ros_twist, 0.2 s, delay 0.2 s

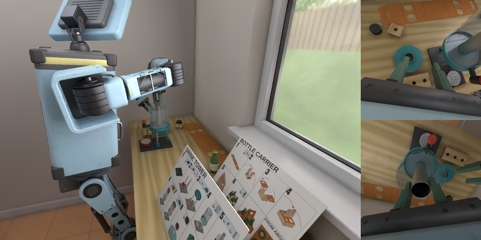R 378 135 288, 1 1 -100, -26 97 1, 38. L 395 292 185, 49 -42 -77, -64 -77 1, 51. Base. Camera -50 -870 641, 46 79 -40, 86 -51 -1

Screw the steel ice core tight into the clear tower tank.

right_twist: {linear: {x: 0.000, y: 0.000, z: 0.000}, angular: {x: -0.01, y: 0.00, z: -0.65}}
right_gripper: {position: 0.000}
left_twist: {linear: {x: 0.000, y: 0.000, z: 0.000}, angular: {x: 0.00, y: 0.00, z: 0.00}}
left_gripper: {position: 0.051}
cmd_vel: {linear: {x: 0.000, y: 0.000}, angular: {z: 0.00}}
